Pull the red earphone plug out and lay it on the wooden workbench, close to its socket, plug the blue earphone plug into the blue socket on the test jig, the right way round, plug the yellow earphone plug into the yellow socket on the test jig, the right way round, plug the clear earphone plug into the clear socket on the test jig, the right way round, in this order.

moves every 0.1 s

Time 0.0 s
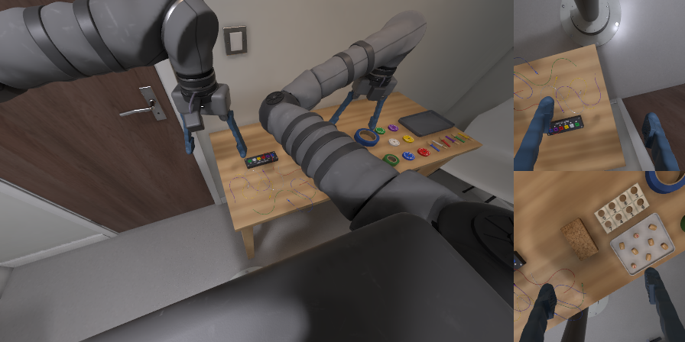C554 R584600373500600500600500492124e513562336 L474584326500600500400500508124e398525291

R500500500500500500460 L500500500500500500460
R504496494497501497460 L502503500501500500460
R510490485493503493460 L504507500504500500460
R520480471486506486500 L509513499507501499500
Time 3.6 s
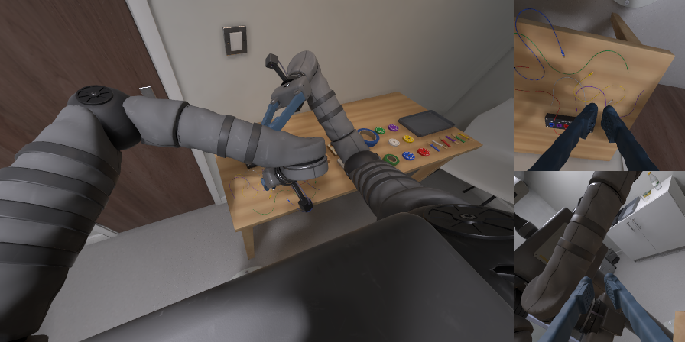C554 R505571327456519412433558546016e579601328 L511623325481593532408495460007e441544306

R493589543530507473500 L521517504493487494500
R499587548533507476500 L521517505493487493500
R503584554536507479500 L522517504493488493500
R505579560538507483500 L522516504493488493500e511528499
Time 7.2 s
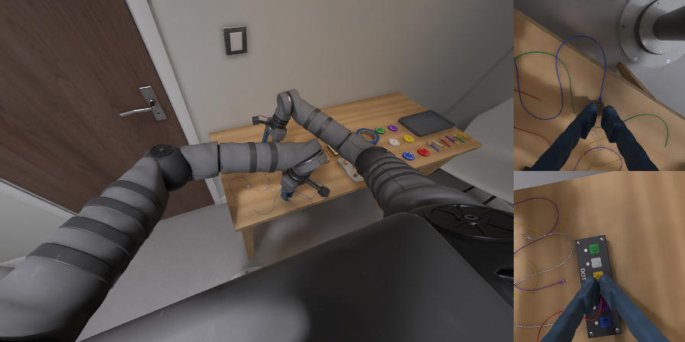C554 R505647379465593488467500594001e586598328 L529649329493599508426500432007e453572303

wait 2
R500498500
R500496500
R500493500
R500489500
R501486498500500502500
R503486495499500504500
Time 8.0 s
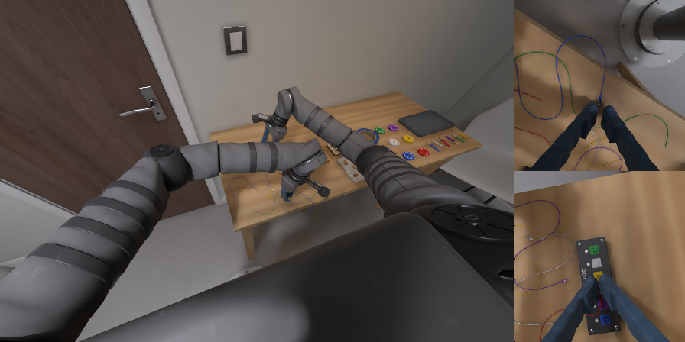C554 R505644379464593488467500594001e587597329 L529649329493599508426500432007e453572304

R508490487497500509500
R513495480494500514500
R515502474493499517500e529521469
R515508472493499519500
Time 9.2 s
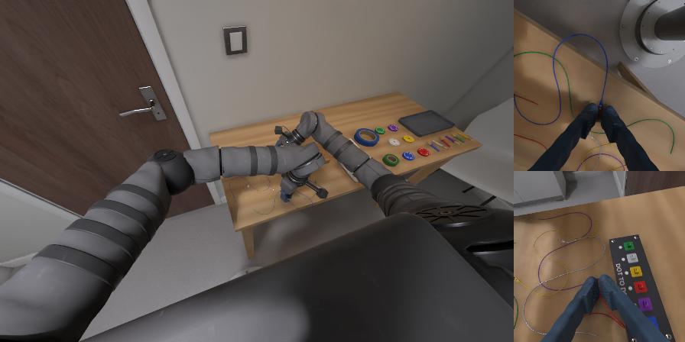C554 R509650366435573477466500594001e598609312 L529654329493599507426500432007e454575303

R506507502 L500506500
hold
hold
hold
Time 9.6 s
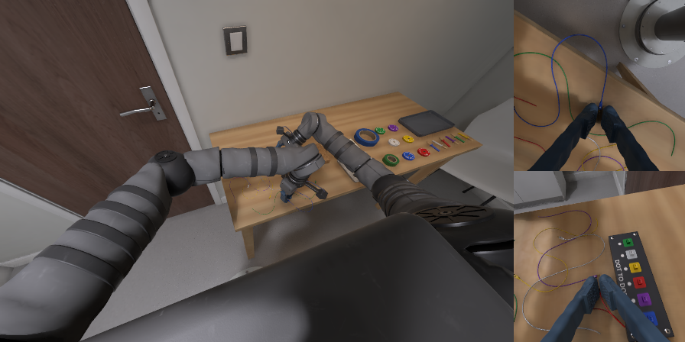C554 R511651366435572477466500594001e599609312 L529654329493599507426500432007e454575303

hold
R502504500500500499510 L500504500500500500495
R502504500500500499508
hold
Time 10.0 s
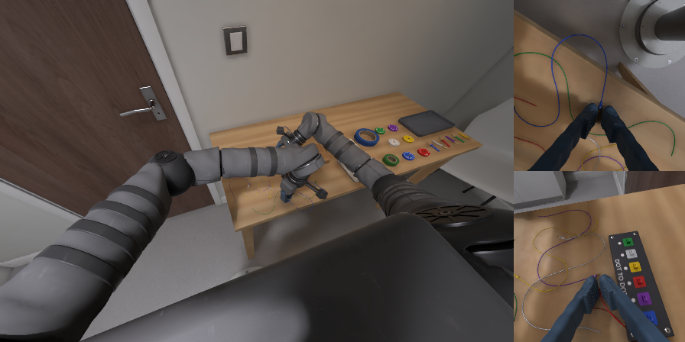C554 R511652366435573477466500594009e599609312 L529654329493600507427500432006e454576303

R500502500
hold
hold
hold
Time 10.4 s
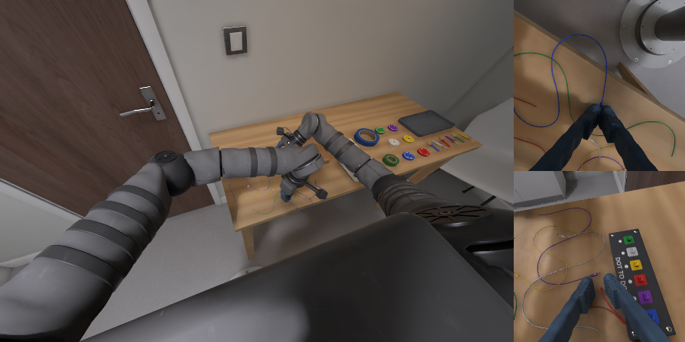C554 R511652366436573477466500594014e599609312 L529654329493600507426500432000e454576303

hold
hold
hold
hold
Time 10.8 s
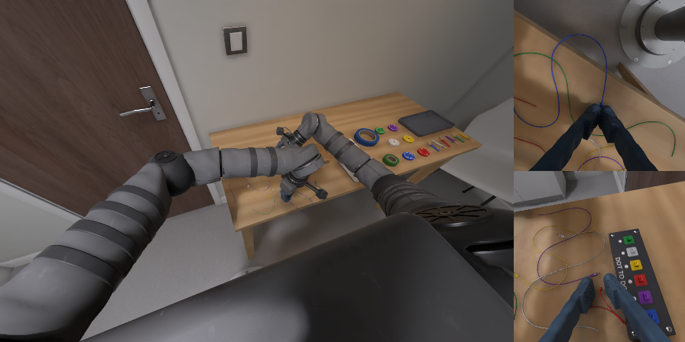C554 R511652366436573477466500594014e599609312 L529654329493600507426500432000e454576303

hold
hold
hold
hold
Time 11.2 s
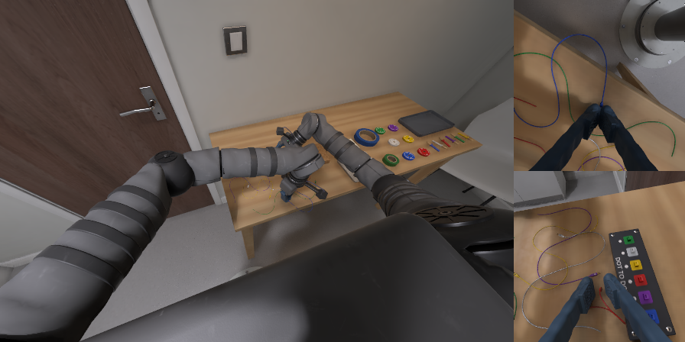C554 R511652366436573477466500594014e599609312 L529654329493600507426500432000e454576303

hold
hold
hold
hold
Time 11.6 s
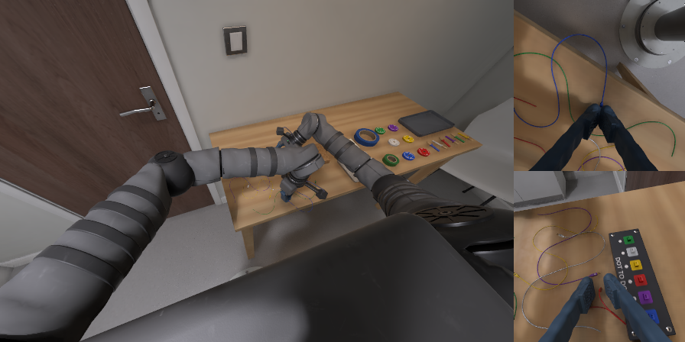C554 R511652366436573477466500594014e599609312 L529654329493600507426500432000e454576303

hold
hold
hold
hold
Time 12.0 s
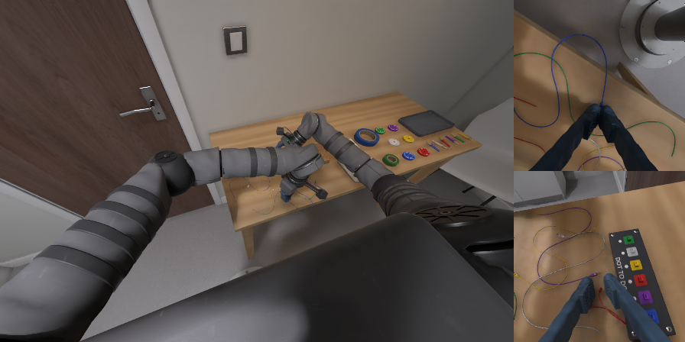C554 R511652366436573477466500594014e599609312 L529654329493600507426500432000e454576303

hold
hold
hold
hold
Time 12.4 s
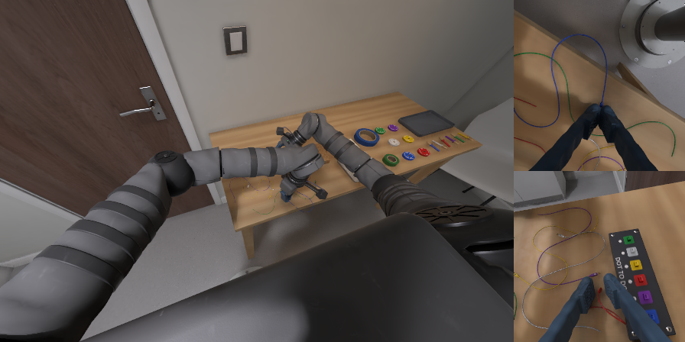C554 R511652366436573477466500594014e599609312 L529654329493600507426500432000e454576303

hold
hold
hold
hold
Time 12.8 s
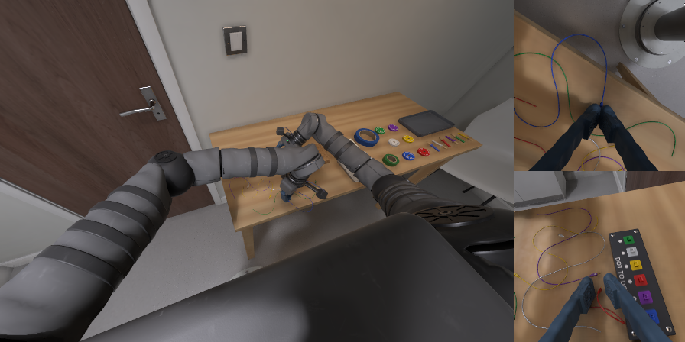C554 R511652366436573477466500594014e599609312 L529654329493600507426500432000e454576303

hold
hold
hold
hold
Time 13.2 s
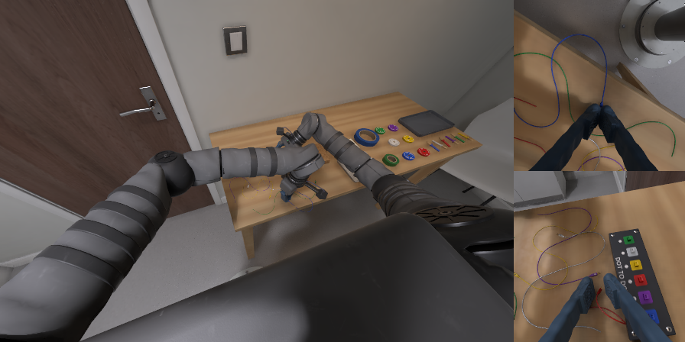C554 R511652366436573477466500594014e599609312 L529654329493600507426500432000e454576303

hold
hold
hold
hold
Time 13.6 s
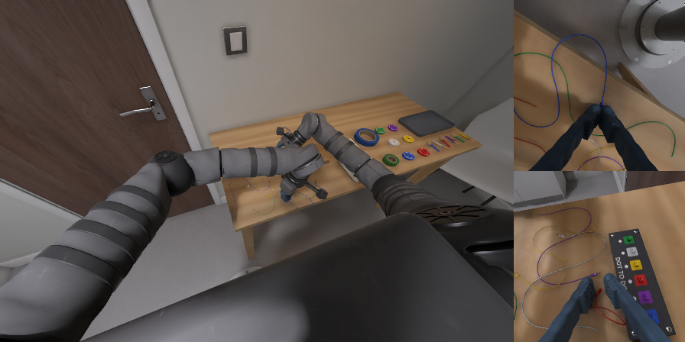C554 R511652366436573477466500594014e599609312 L529654329493600507426500432000e454576303

hold
hold
hold
hold
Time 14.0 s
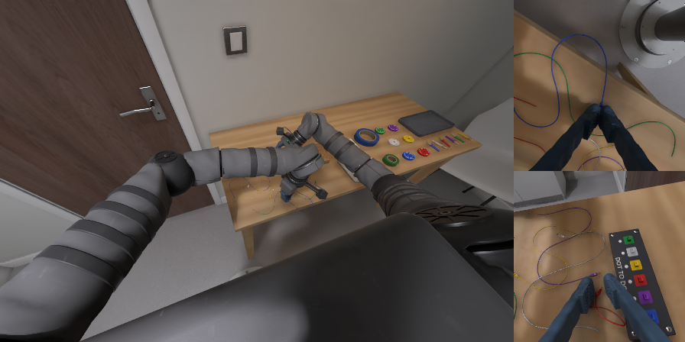C554 R511652366436573477466500594014e599609312 L529654329493600507426500432000e454576303

hold
hold
hold
hold
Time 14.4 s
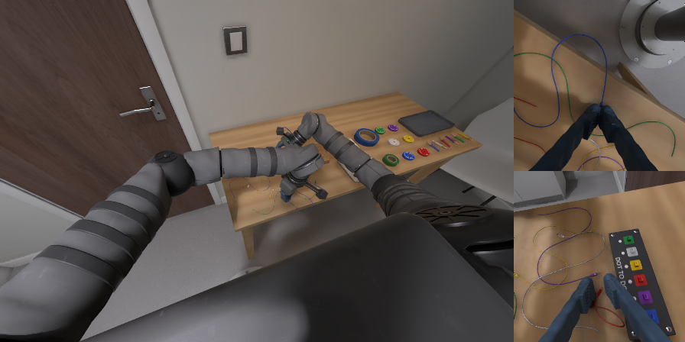C554 R511652366436573477466500594014e599609312 L529654329493600507426500432000e454576303

hold
hold
hold
hold
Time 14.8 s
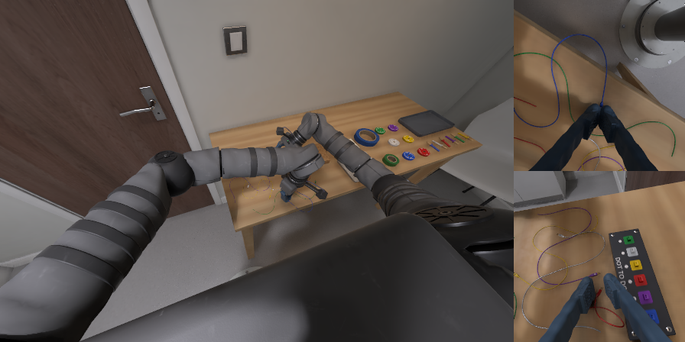C554 R511652366436573477466500594014e599609312 L529654329493600507426500432000e454576303

hold
R504492502 L500495501500496499500
R509483504499501500500 L500487502501491496500
R513472505495505500500 L499480507501481491500
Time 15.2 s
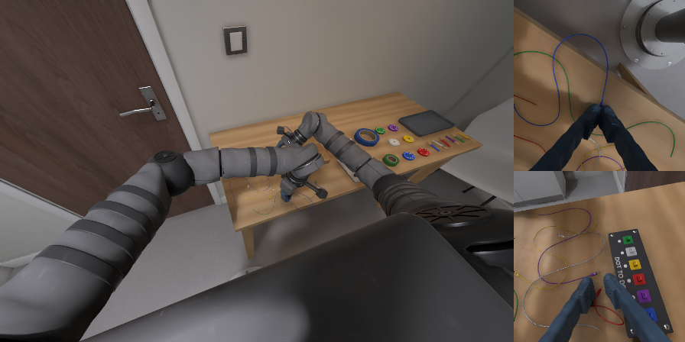C554 R512651367436573477466500594014e600608312 L529653329494600507429501430000e453576303

R515467505490510500500 L497476512501471486500
R513471504482517500500 L494479520499463482500
R510477503474523499500e500501498 L492483525498460480500e462516496
R507483502468527499500 L491487529496458480500
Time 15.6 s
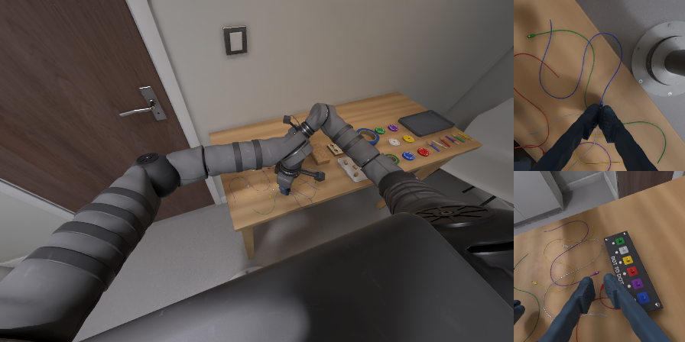C554 R516642368433570476481514597014e602606312 L528647334508599508457510411000e443578302

R505486502465529499500 L490491531494458480500
R506488502463529499500 L490494531492458479500
R508490502463528498500 L489496532491459479500
R510492501462527498500 L489498532489459479500
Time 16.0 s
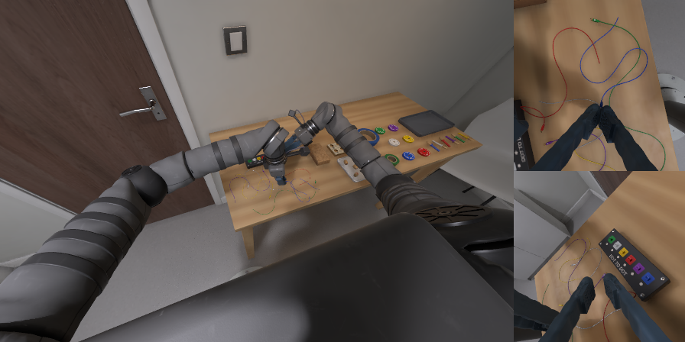C554 R518638369426561473510550586014e601608311 L525644343526596508502508400000e434586299

R511495501461526498500 L489499533488460479500
R512499500461525498500 L489500532485461479500e490534481
R512502500460523497500 L489500532484462479500e495533481
R511503500460522497500 L489501532482462479500
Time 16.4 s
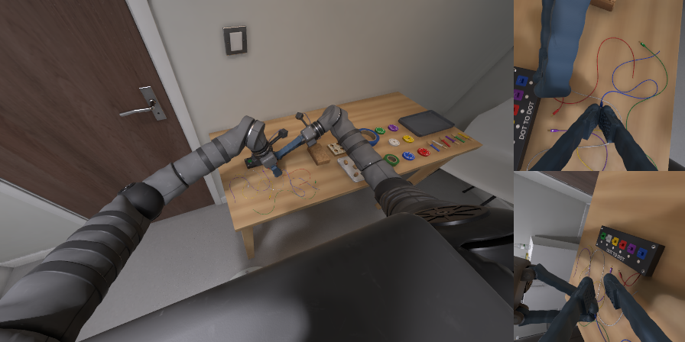C554 R522637369420552471531578554014e600610309 L521644353543590508542488410000e430596294

R510505499459521497500 L489501531481464480500
R505507498458520496500e490511495 L491501526483470483500
R500508496459518496500 L493501520486477487500
R493508495468514497500 L496501512491486492500
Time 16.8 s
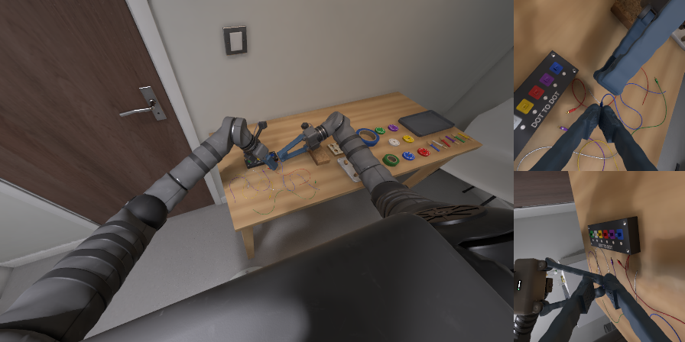C554 R524638368415542469541591508014e598613308 L518644361557582509564463433000e431602290

R489507495479509498500
R490505496489505499500
hold
hold
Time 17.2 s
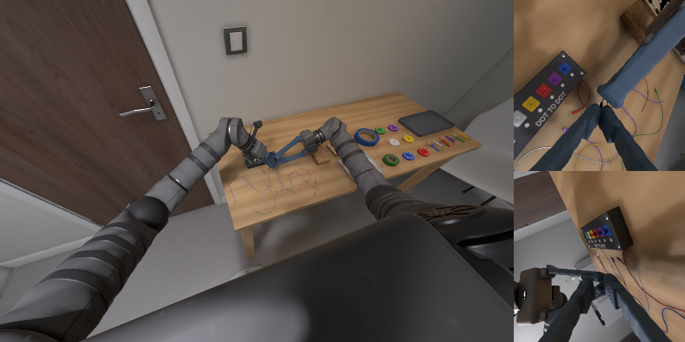C554 R521640367413537468543589487014e595616306 L518644363559580510567458439000e431603289

hold
hold
R497501500
R495503501
R493504503
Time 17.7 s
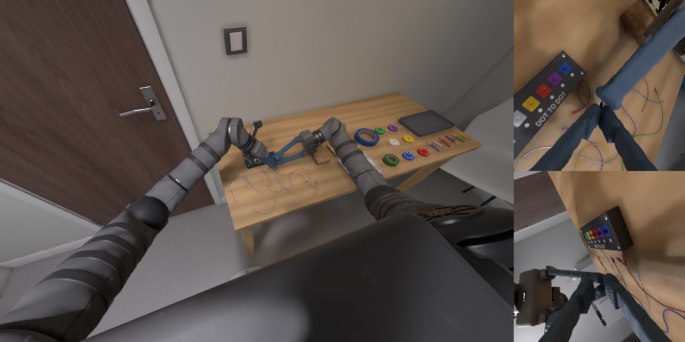C554 R520640367413537468543589487014e595616306 L518644363559580510567458439000e431603289

R493505504
R494506504
R496506502
R497504501
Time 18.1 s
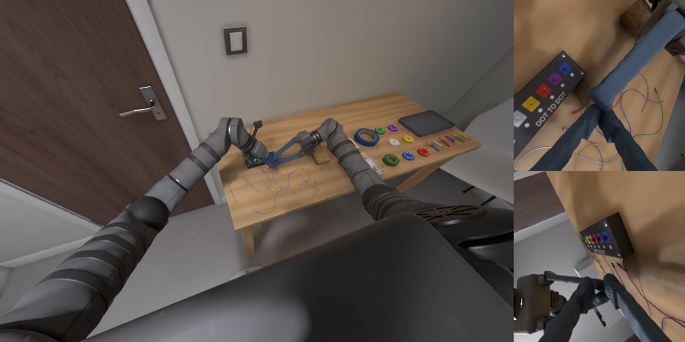C554 R518642368413537468543589487014e593617307 L518644363559580510567458439000e431603289

hold
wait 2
R500500500500500500486
hold
hold
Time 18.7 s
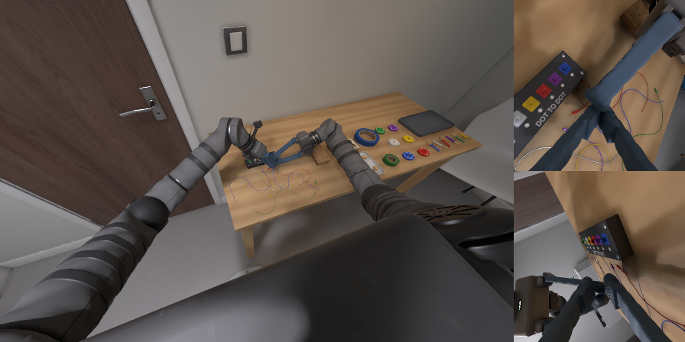C554 R518643368413537468543589487014e593617307 L518644363559580510567458439000e431603289

hold
hold
hold
hold
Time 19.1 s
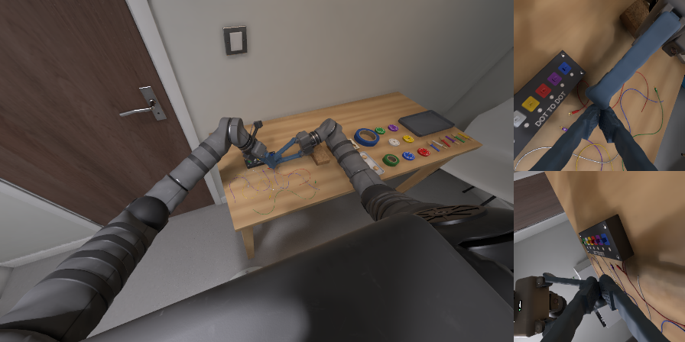C554 R518643368413537468543589487002e593617308 L518644363559580509567458438000e431603290

hold
L500500501500499500510
L500500501500499500506
hold
hold
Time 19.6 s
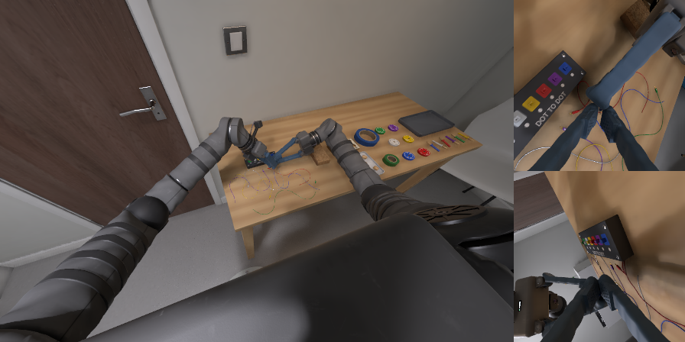C554 R518643368413537468543589487001e593617308 L518644363559580510567458439015e431603290

hold
hold
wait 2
R502499504504498500500 L494496496499500502500
R504497508510495500500 L489491490497499505500
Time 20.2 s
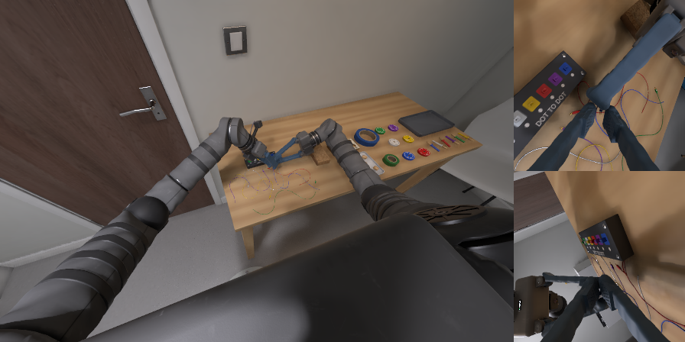C554 R518643368413537468543589488001e593617308 L518644363559580510567458439012e431603290

R505495511521490499500 L485488479494497510500
R504495512530485499500 L485488469491495515500
R501494513537481499500 L488492461489493519500e486473514
R499494513539478499500 L492494456489492522500e490466518
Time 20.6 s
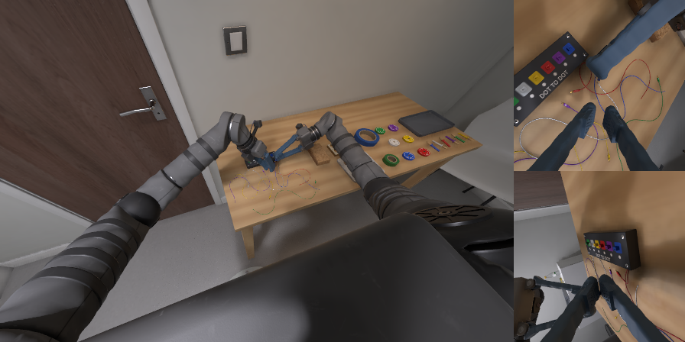C554 R519641372417546468543589517001e594612312 L514640355548588506575463445012e427599292

R498494513539476499500 L494497454489491523500e497461520
R497494513539474499500 L496500453489491524500e505463520
R496494512537473499500 L498502452489491524500e512462520
R495494512536472498500 L498506453490491524500e519465518
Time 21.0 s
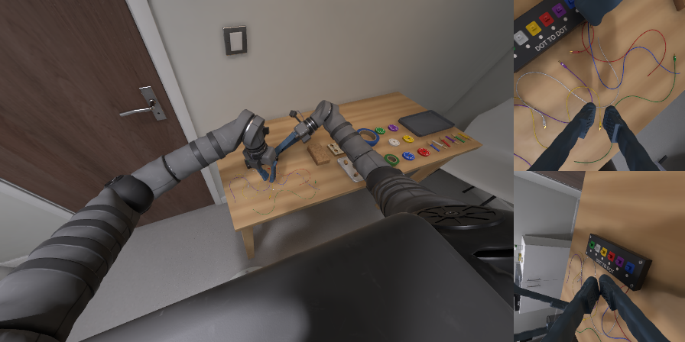C554 R518639376426560469533572561001e595606318 L513640341525597499587477456012e426588297

R495494512535470498500 L499512456491490524500
R494495512535469498500 L498519462492491523500
R494497512533467498500 L499523472494493518500e528487507
R494501512532466498500 L499524484496495512500e521491505
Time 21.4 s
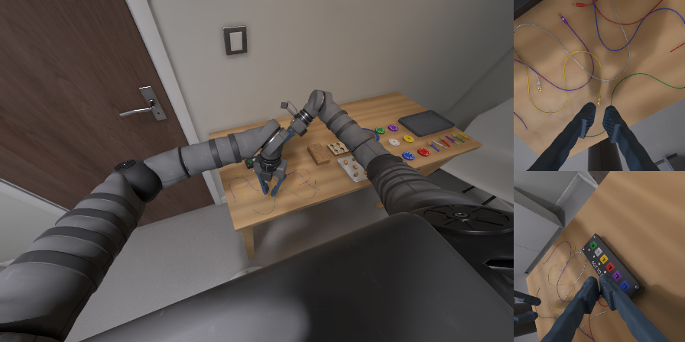C554 R516638379437572471509544590001e594599323 L513645329502600492594495466012e434581301

R495506510530465497500 L499518493
R497511508528465497500
R499514505522472498500 L500504499499500501500
R500515503515480498500
